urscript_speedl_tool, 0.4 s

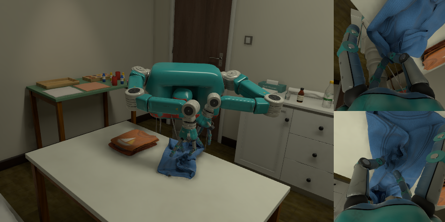R 110 584 1104, -3 100 1, -65 -3 76, 29, tips 0 -21 123, 96 0 109, 0 21 124, -96 0 108. L 175 583 1283, -33 94 7, -45 -9 -89, 0, tips 0 4 123, 76 0 121, 0 -8 121, -85 0 118. Base. Camera 655, 1 33 94, 100 -3 0

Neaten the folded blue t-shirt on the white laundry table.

speedl(in_tool([0.005, -0.001, 0.051, -0.03, 0.00, -0.23]), a=5) # right
rq_move(197) # right
set_thumb([0.000, 0.000, 0.000]) # right
set_index([0.000, 0.000, 0.000]) # right
set_middle([0.000, 0.000, 0.000]) # right
set_ring([0.000, 0.000, 0.000]) # right
speedl(in_tool([0.000, 0.000, 0.000, 0.00, 0.00, 0.00]), a=5) # left
rq_move(255) # left
set_thumb([0.000, 0.000, 0.000]) # left
set_index([0.000, 0.000, 0.000]) # left
set_middle([0.000, 0.000, 0.000]) # left
set_ring([0.000, 0.000, 0.000]) # left
set_base([0.000, 0.000, 0.000])
